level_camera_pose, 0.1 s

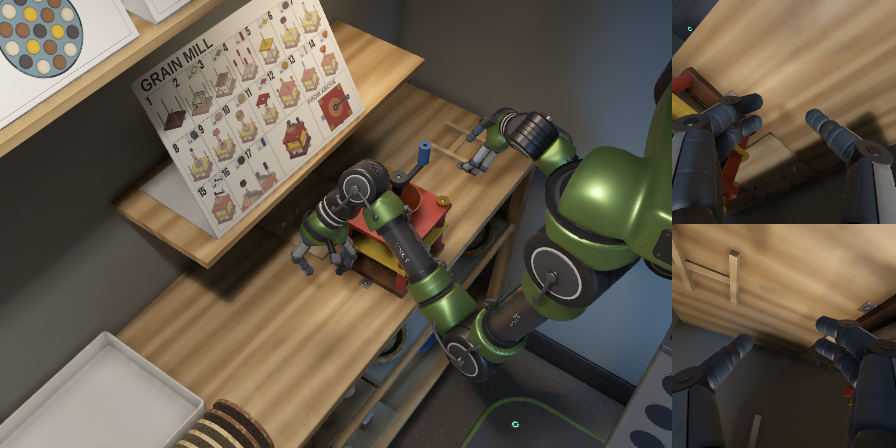R 311 1287 1326, -46 84 29, -20 22 -95, 60, tips 0 -39 146, 12 38 147, -12 38 147. L -6 1285 1000, 0 100 0, -98 0 -19, 41, tips 0 30 146, 12 -28 146, -12 -28 147. Base. Camera 1427, 1 76 65, 100 -1 0
R578822581454584529480522405060t500500500i500500500m500500500 L499821500500600500402500481041t500500500i500500500m500500500 B500500500

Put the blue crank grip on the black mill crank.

done
